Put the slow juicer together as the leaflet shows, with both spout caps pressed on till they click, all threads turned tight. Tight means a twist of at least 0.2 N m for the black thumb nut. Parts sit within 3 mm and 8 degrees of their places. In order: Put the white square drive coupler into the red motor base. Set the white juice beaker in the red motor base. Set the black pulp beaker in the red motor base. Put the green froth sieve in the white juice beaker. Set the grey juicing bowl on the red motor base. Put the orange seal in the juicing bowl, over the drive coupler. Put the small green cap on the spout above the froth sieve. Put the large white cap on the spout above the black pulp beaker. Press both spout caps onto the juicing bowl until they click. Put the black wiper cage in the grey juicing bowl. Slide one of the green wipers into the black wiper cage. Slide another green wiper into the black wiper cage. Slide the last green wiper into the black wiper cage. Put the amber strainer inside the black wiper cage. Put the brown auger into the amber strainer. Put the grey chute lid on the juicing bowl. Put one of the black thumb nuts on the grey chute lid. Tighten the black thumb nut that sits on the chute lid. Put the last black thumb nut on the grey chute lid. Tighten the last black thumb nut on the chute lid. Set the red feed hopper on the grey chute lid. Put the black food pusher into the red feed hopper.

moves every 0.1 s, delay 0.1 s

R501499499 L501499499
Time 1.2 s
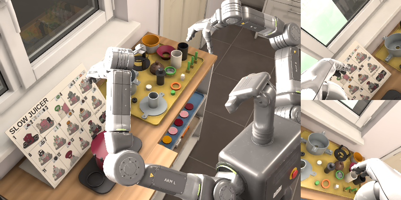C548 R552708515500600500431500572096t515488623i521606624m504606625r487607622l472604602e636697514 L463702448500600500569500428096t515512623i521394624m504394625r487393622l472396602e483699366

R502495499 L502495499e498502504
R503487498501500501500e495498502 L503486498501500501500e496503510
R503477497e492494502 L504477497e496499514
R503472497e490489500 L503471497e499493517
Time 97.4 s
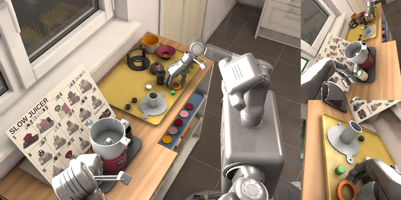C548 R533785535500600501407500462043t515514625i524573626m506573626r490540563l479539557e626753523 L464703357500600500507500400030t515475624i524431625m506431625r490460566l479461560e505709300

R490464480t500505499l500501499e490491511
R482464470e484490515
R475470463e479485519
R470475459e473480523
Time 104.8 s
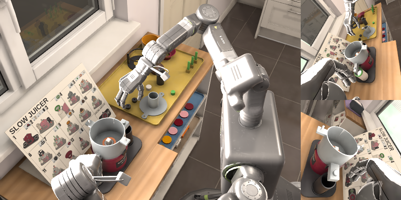C548 R484740466494600501417495444058t515510625i523584625m506584625r490541566l479539559e558692536 L464703356500600501507500400030t515475624i524431625m506431625r490460566l479461560e505709300

R536521543503493500500
R536522543503493500500
R536521543503493501500
R536521543503493500500
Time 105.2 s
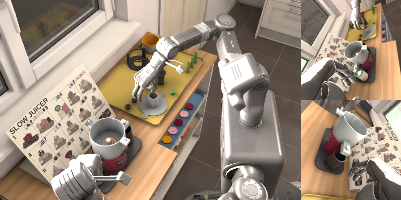C548 R499749484493600504423497436058t515510625i523584625m506584625r490541566l479539559e579708544 L464703357500600500507500400030t515475624i524431625m506431625r490460566l479461560e505709300

R536521542502493500500
R536521543502493500500e550544489
R536522543503493500500e544543484
R535523543504492500500
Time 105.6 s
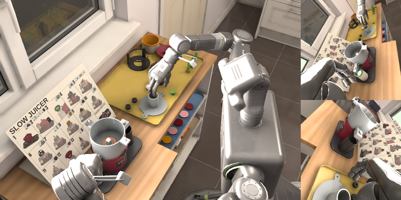C548 R513758501491599505430497429058t515510625i523584625m506584625r490541566l479539559e601727542 L464703357500600500507500400030t515475624i524431625m506431625r490460566l479461560e505709300

R532525541503492501500
R529530538502493500500
R524532533502496500500e524519483
R517529524
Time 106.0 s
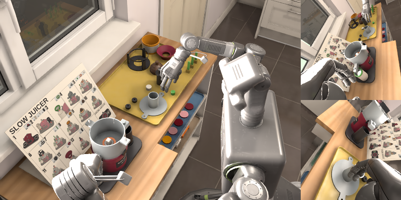C548 R526770517489599507437499422058t515510625i523584625m506584625r490541566l479539559e617740534 L464703357500600500507500400030t515475624i524431625m506431625r490460566l479461560e506709300

R510521515501499500500
R504510507
hold
R500499500
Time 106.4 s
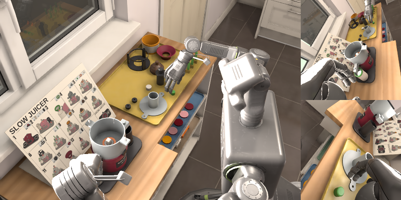C548 R530777523489599508438499421058t515510625i523584625m506584625r490541566l479539559e622744530 L464703357500600500507500400030t515475624i524431625m506431625r490460566l479461560e505709300

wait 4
R499499498
hold
hold
hold
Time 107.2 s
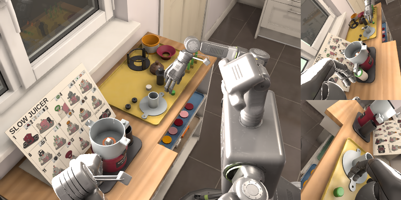C548 R530777523489599508438500421058t515510625i523584625m506584625r490541566l479539559e622743530 L464703357500600500507500400030t515475624i524431625m506431625r490460566l479461560e505709300

Rt500505500i500494500m500494500
R499501499t500510500i500489500m500490500
R499509499t500507499i500496500m500497499
R499517499t499500500i500499500m500499500
R500521499t500502500i500497500m500497500e501503498
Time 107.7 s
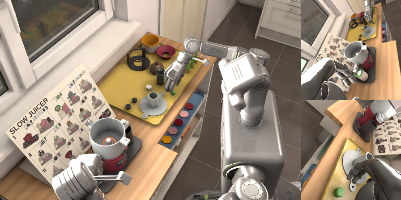C548 R529779523489599508438500421043t515518624i523576625m506576625r490541566l479539559e622743530 L464703357500600500507500400030t515475624i524431625m506431625r490460566l479461560e505709300

R500518499501500500500t500507499m500495499e500504498
R500510499t501520496i499490499m500491498r500500497l500500498
R500503499t499500500i501500500m500500501r500499500l500500501
Rt500495501i501502500m500502501r500500501l500500501
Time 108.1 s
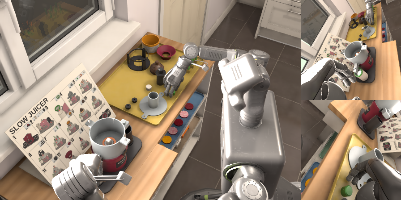C548 R529786522489599509438500421031t515525623i523571625m506572624r490541565l479539559e622744530 L464703357500600500507500400030t515475624i524431625m506431625r490460566l479461560e505709301

Rm500503501r500500502
hold
Rt500504500i500496500m500495500
Rt500505500
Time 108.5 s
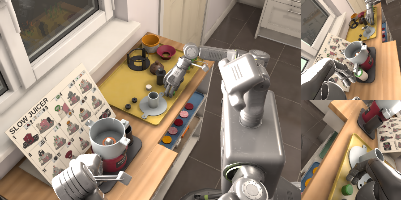C548 R529786522489599509438500421037t515521624i524573625m506573625r490540566l478539560e622744530 L464703357500600500507500400030t515475624i524431625m506431625r490460566l479461560e505709301

Ri500496500m500495500
Rt500504500i500496500m500495500
Ri500496500m500495500
Rt500503500i500496500m500495500
